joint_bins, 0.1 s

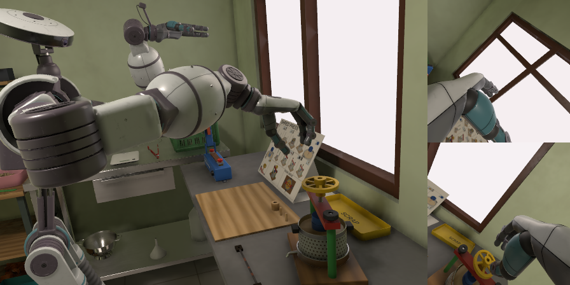R joints 126 87 -112 122 47 -60 56, 633 -494 367, 28 -14 -95, 94 -17 30, 39, tips 21 28 154, 34 87 155, 9 88 155. L joints 74 16 -16 134 17 -110 112, 609 95 721, 71 -69 -17, -69 -72 3, 119, tips 21 14 152, 30 -130 154, 6 -130 154. Torso joints 556. Base. Camera 109 -1245 631, 35 90 -26, 92 -38 -11

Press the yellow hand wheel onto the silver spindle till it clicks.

128 132 130 136 118 126 132 83 128 128 128 128 128 128 128 128 128 128 128 128 128 128 128 128 255 128 128 128 128 128 128 128 128 128 128 128 128 128
